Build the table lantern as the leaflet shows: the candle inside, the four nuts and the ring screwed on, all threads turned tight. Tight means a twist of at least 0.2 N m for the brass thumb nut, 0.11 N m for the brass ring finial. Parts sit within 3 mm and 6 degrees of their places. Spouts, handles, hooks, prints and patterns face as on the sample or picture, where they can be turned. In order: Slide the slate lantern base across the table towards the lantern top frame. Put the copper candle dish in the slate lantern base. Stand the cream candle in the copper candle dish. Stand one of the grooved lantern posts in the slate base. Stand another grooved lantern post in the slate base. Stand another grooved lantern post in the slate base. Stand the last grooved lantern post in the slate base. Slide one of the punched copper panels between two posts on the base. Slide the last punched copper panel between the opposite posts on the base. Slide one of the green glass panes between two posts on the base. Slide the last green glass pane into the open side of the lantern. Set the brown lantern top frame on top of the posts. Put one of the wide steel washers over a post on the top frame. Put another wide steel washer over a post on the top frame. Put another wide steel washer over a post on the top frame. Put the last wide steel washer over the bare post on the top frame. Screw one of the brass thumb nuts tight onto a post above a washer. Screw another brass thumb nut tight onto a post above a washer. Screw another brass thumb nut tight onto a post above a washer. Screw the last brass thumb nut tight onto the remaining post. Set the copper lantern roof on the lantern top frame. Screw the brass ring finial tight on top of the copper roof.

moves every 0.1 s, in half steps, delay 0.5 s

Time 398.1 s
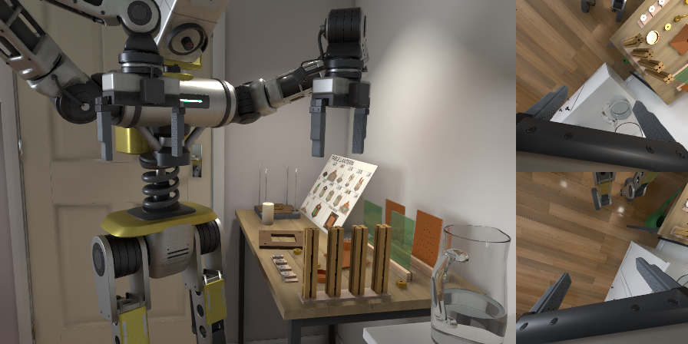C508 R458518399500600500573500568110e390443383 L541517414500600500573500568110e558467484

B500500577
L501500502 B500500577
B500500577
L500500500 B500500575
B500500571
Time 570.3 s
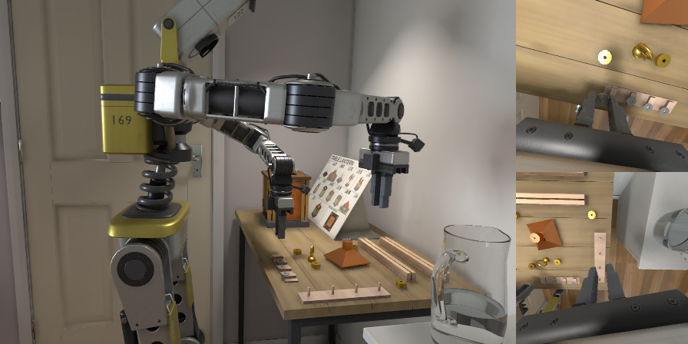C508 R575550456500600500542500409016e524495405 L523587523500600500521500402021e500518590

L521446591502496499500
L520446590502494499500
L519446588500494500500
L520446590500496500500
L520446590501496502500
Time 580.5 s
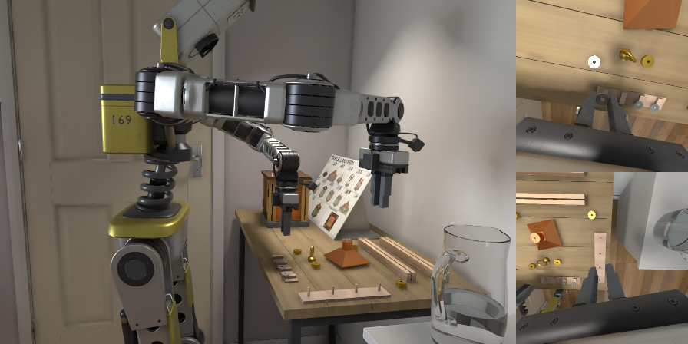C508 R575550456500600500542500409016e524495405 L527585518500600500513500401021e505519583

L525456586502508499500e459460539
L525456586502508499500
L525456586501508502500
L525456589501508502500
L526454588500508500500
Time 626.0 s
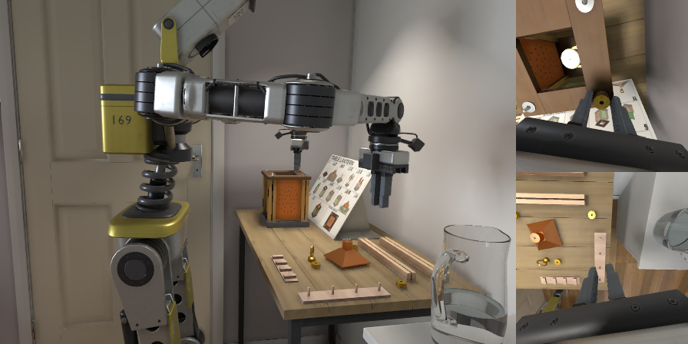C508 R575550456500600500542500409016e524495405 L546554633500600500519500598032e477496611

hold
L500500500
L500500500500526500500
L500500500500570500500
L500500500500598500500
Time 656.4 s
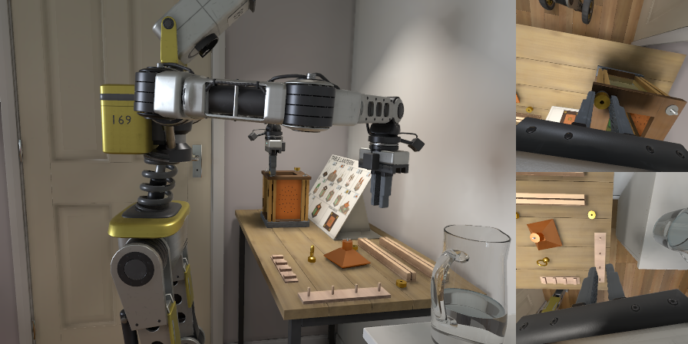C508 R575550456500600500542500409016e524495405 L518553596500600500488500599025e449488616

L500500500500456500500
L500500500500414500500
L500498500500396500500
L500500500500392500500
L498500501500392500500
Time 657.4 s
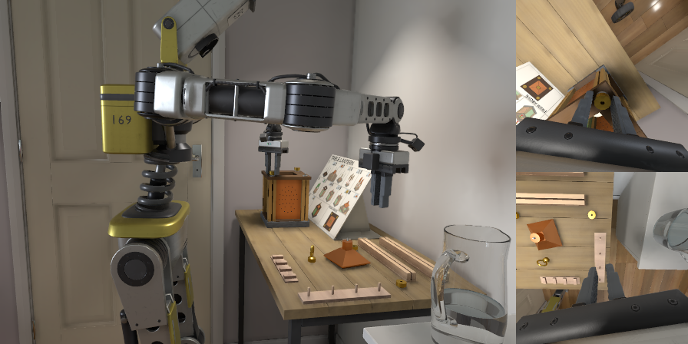C508 R575550456500600500542500409016e524495405 L518554596500600500412500548031e450488616

L500500500500392500500
L500500500500392500500
L500500500500392500500
L500500500500394500500
L500500500500394500500
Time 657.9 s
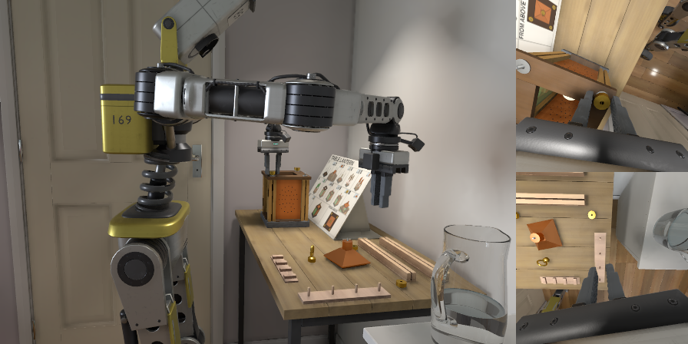C508 R575550456500600500542500409016e524495405 L518554596500600500409500459031e450488616

L500500500500392500500
L500500500500392500500
L500500500500392500500
L500500500500392500500
L500500500501394502500
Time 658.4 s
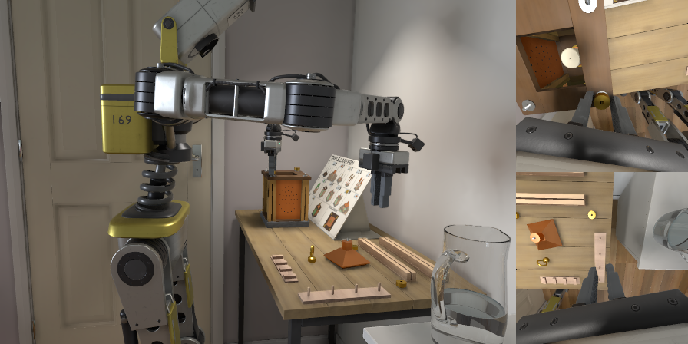C508 R575550456500600500542500409016e524495405 L518554596500600500499500400031e450488616

L500500500501394502500
L500500500500392500500
L500500500500392500500
L500500500500400500500
L500500500500438500500
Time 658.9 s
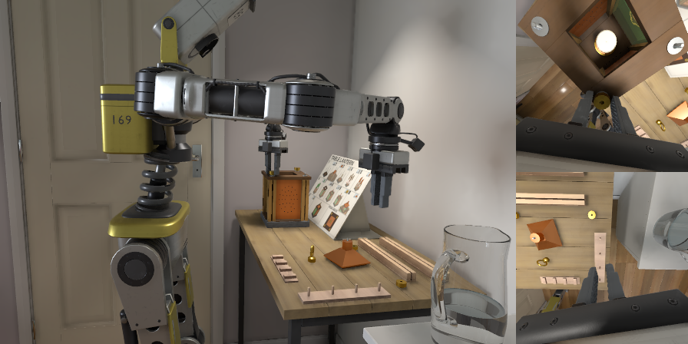C508 R575550456500600500542500409016e524495405 L518553596500600500585500447031e450488616

L500500500
hold
hold
L500500500500500500481
hold
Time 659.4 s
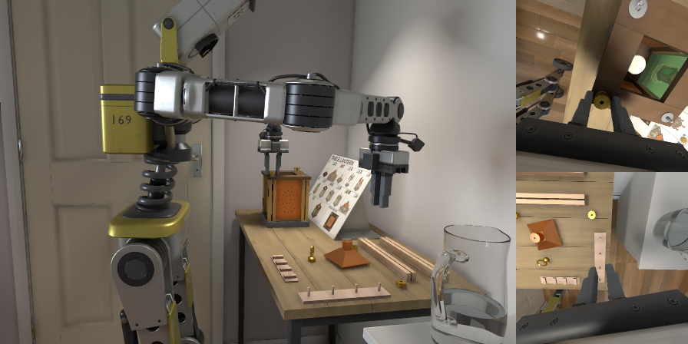C508 R575550456500600500542500409016e524495405 L518553596500600500595500532031e450488616

hold
hold
L500500500500524500500
L500500500500568500500
L500500500500598500500
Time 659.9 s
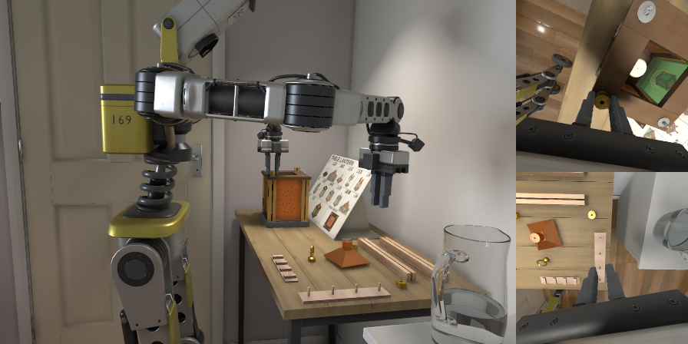C508 R575550456500600500542500409016e524495405 L518553596500600500594500533024e450488616

L500500500500606500500
L500500500500608500500
L500500500500608500500
L500500500500608500500
L500500500500608500500
L500500500500608500500
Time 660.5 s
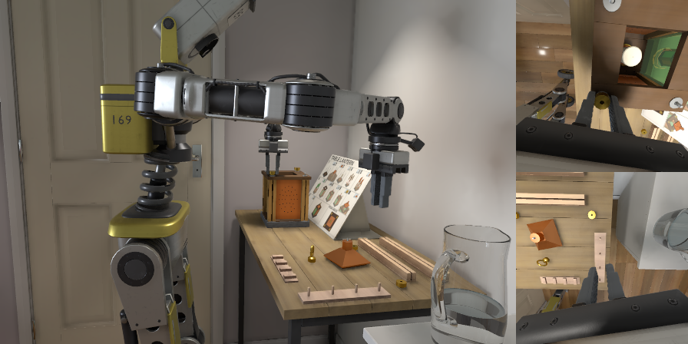C508 R575550456500600500542500409016e524495405 L518554596500600500598500480024e450488616

L500500500500608500500
L500500500500608500500
L500500500500606500500
L502500499500606500500
L502500499500608500500
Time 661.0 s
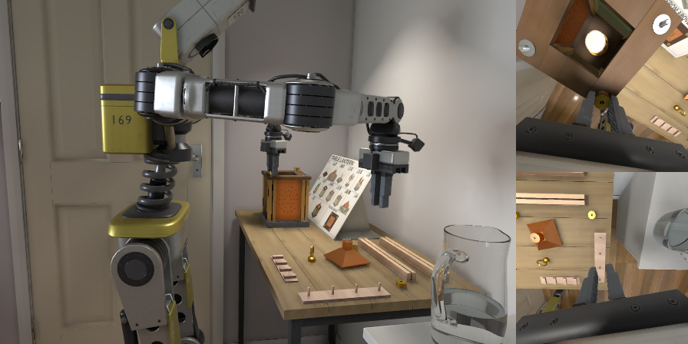C508 R575550456500600500542500409016e524495405 L518554596500600500533500405024e450488616

L500500500500608500500
L500500500500608500500
L500500500498608501500
L500500500498608501500
L500500500500608500500
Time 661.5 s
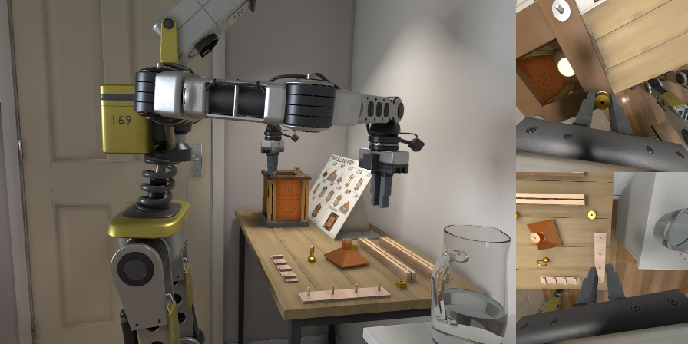C508 R575550456500600500542500409016e524495405 L518554596500600500444500417024e450488616

L500500500500608500500
L500500500500608500500
L500500500500606500500
L500500500500606500500
L500500500500608500500
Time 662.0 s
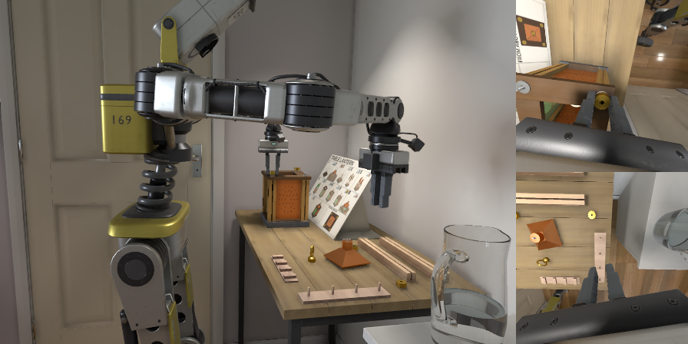C508 R575550456500600500542500409016e524495405 L518554596500600500401500516024e450487616

L500500500500584500500
L500500500500540500500
hold
hold
L500500500500500500510
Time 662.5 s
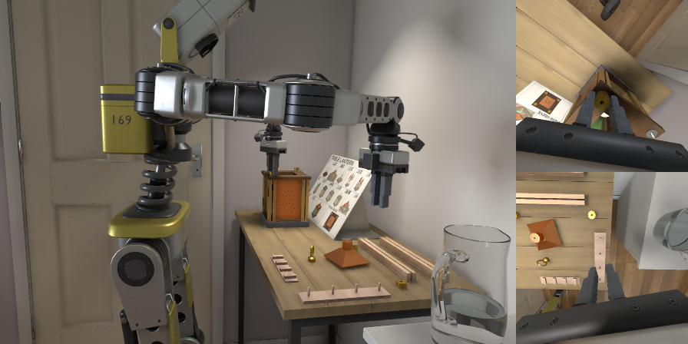C508 R575550456500600500542500409016e524495405 L518554596500600500462500593024e450487616

L500500500500500500507
hold
hold
L500500500500492500500
L500500500500456500500
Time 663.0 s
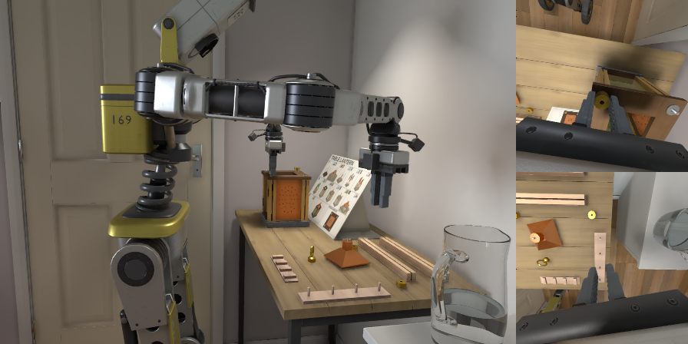C508 R575550456500600500542500409016e524495405 L518554596500600500489500599024e450487616

L500500500500416500500
L500500500500400500500
L500500500500398500500
L500500500500396500500
L500500500500396500500
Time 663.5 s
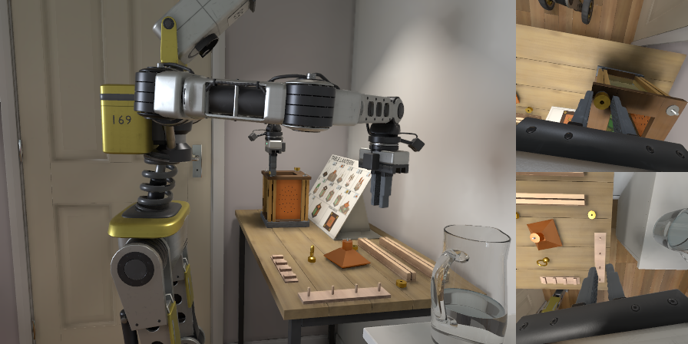C508 R575550456500600500542500409016e524495405 L518554596500600500487500599031e450487616

L500500500500396500500
L500500500500396500500
L500500500500398500500
L500500500500398500500
L500500500500396500500
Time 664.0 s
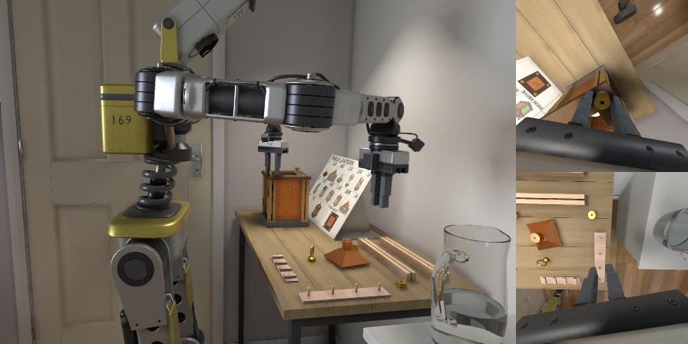C508 R575550456500600500542500409016e524495405 L518554596500600500409500542031e450487616

L500500500500396500500
L500500500500396500500
L500500500500396500500
L500500500500398500500e499508503
L500500500500398500500
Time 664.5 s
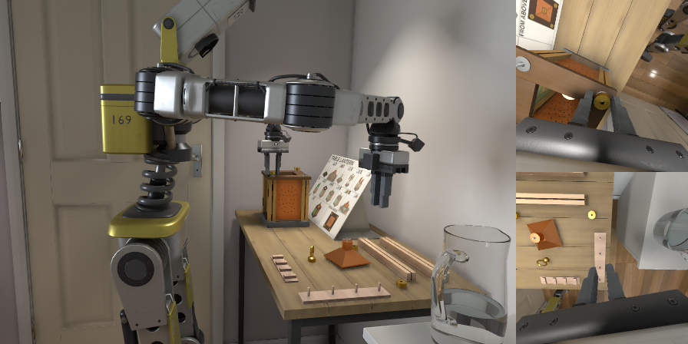C508 R575550456500600500542500409016e524495405 L518554596500600500415500448031e450487616

R500498500 L500500500500396500500
L500500500501396502500
L500500500501398502500
L500500500500398500500
L500500500500396500500
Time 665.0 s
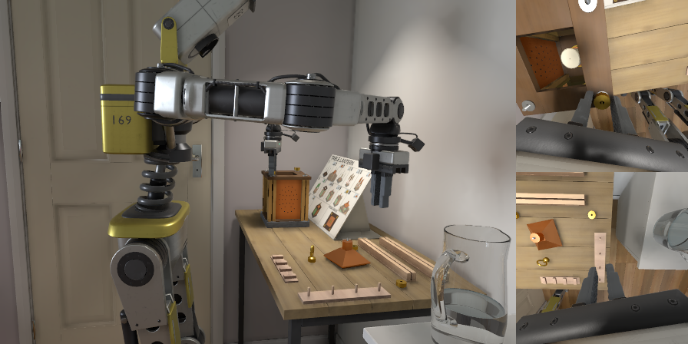C508 R575550456500600500542500409016e524495405 L518554596500600500487500401031e450487616

L500500500500396500500
L500500500500396500500
L500500500500396500500
L500500500500398500500
L500500500500398500500
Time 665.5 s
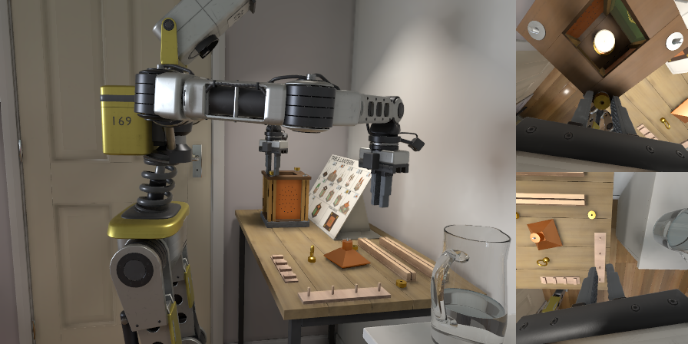C508 R575550456500600500542500409016e524495405 L518554596500600500582500443031e450488616

L500500500501396502500
L500500500501404502500
L502500499500440500500
hold
L500500500
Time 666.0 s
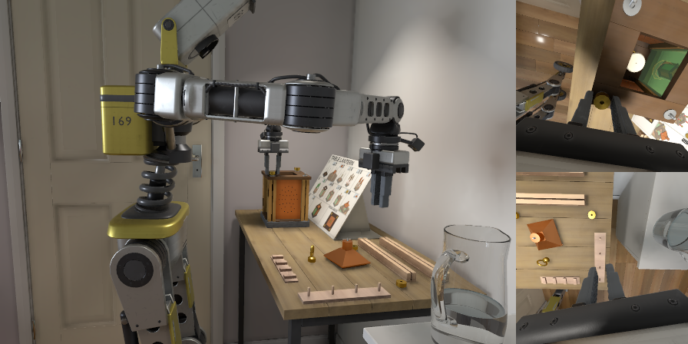C508 R575550456500600500542500409016e524495405 L518554596500600500596500528031e450488616

L500500500500500500500
hold
hold
R500506500 L500506500500500500481
hold
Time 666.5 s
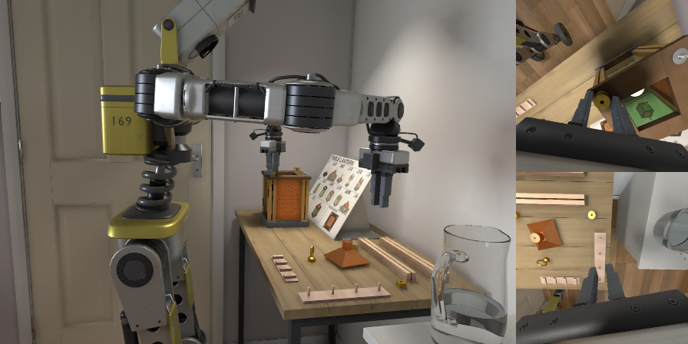C508 R575550456500600500542500409016e524495405 L518554596500600500558500581031e450488616

R500502500
hold
L500502500500508500500
L500502500500544500500
L500502500500584500500
L500502500500600500500
L500502500500602500500
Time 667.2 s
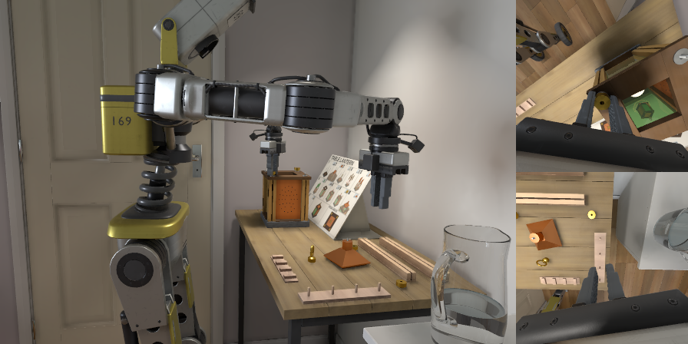C508 R575551456500600500542500409016e524496405 L518554596500600500558500581024e450488616

L501502502500604500500
L501502502500604500500
L501502502500604500500
L501502502500604500500
L501502502500602500500
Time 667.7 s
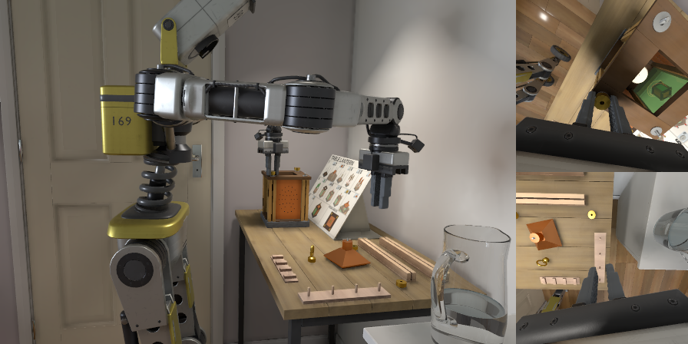C508 R575551456500600500542500409016e524496405 L518554596500600500591500541024e450488616

L501502502500602500500
L501502502500604500500
L503502501500604500500
L503502501500604500500
L503502501500604500500
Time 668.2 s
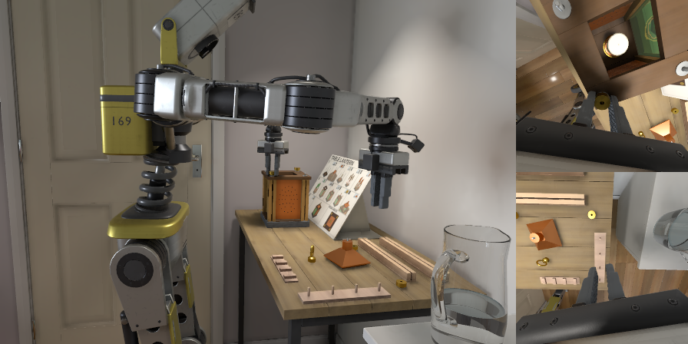C508 R575551456500600500542500409016e524496405 L518554596500600500584500446024e450488616

L503502501500604500500
L502502499500602500500
L502502499500602500500
L502502499500604500500
L502502499500604500500
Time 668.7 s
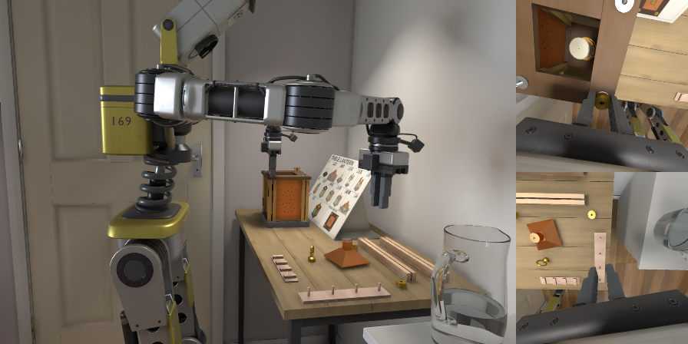C508 R575551456500600500542500409016e524496405 L518554596500600500491500400024e450487616

L502502499500604500500
L502502499500604500500
L502502499500604500500
L502502499500604500500
L501502497500602500500
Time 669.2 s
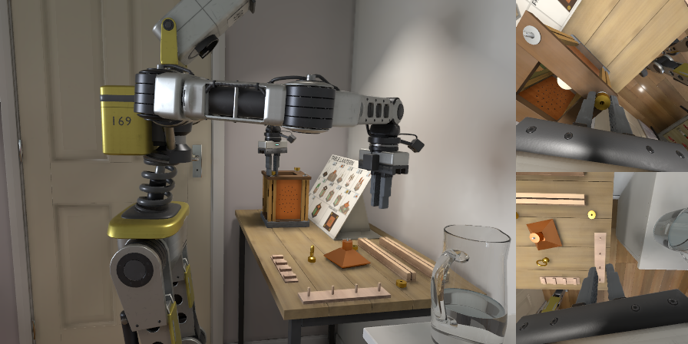C508 R575551456500600500542500409016e524496405 L518554596500600500417501444024e450487616

L499502498500602500500
L499502498500604500500
L499502498501604502500
L500502500500596500500
L500502500500560500500
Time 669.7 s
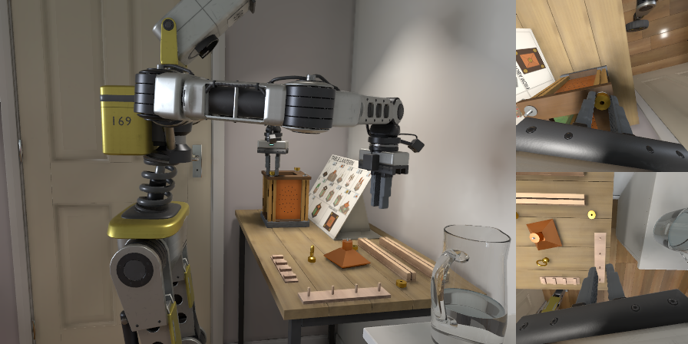C508 R575551456500600500542500409016e524496405 L518554596501600500412501548024e450487616

hold
hold
L500502500500500500500
L500502500500500500510
L500502500500500500508
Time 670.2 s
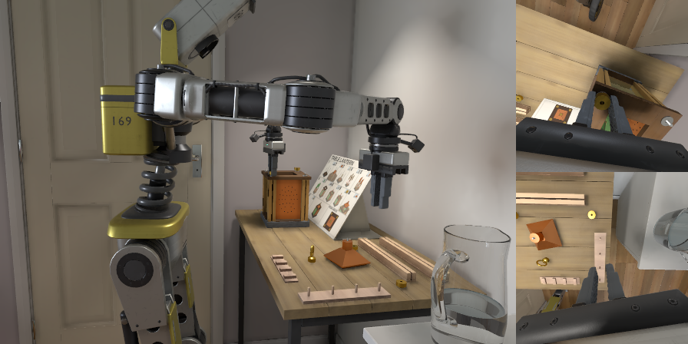C508 R575551456500600500542500409016e524496405 L518554596500600500485500599024e450487616

hold
hold
L500498500500492500500
L500498500500454500500
L500500500500412500500
